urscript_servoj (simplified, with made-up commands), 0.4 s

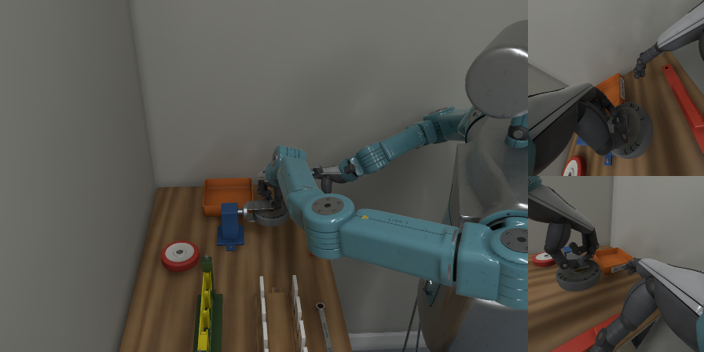R joints 32 63 -52 129 12 -58 112, 470 -219 961, 32 50 -80, 87 -48 5, 96, tips 15 -36 107, 21 130 107, 4 130 108. L joints 85 -8 -91 56 65 -51 28, 551 -152 984, 0 0 -100, -73 68 0, 6, tips 17 -32 107, 18 -61 107, 6 -43 74. Torso joints 358. Base. Camera 246 848 1745, 26 -80 -54, -95 -31 0
right: servoj([0.5538, 1.0933, -0.9098, 2.2479, 0.2175, -1.0147, 1.9462])
right: rq_move(0)
right: set_thumb([0.015, -0.036, 0.107])
right: set_index([0.021, 0.130, 0.107])
right: set_middle([0.004, 0.130, 0.108])
left: servoj([1.4882, -0.1456, -1.5836, 0.9804, 1.1299, -0.8964, 0.4918])
left: rq_move(240)
left: set_thumb([0.017, -0.032, 0.107])
left: set_index([0.018, -0.061, 0.107])
left: set_middle([0.006, -0.043, 0.074])
set_torso([0.358])
set_base([0.000, 0.000, 0.0000])

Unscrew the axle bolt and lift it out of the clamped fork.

right: set_thumb([0.014, -0.037, 0.107])
left: servoj([1.5017, -0.0900, -1.6064, 1.0408, 1.1437, -0.8838, 0.5049])
left: rq_move(246)
left: set_thumb([0.018, -0.033, 0.106])
left: set_index([0.018, -0.060, 0.107])
left: set_middle([0.006, -0.044, 0.075])
set_base([0.000, 0.000, -0.0006])
